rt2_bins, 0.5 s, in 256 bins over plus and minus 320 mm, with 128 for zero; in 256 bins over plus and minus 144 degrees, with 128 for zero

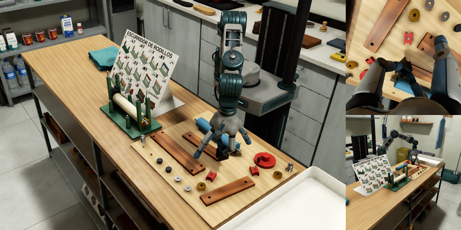R 519 339 93, 0 0 -100, -25 -97 0, 15, tips 0 -16 156, 104 0 153, 0 17 156, -104 0 153. Base. Camera 1210 986 875, -48 -67 -56, -81 59 0

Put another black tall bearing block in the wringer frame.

0 143 82 157 128 128 137 255 128 128 128 126 128 129 128 128 128 130 128 129 128 128 128
